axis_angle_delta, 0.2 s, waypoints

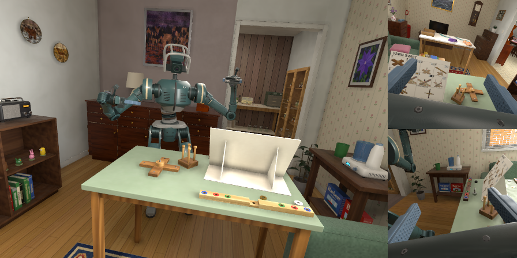R 380 -262 1095, 10 99 -7, 98 -9 15, 110. L 296 383 1288, 90 -44 -7, -44 -90 0, 110. Base. Camera 1655 -157 1264, -95 21 -24, 19 98 9

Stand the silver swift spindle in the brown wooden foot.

right position: 0.0 0.0 0.0
left position: 0.0 0.0 0.0
base: 1.5 3.4 -1.2
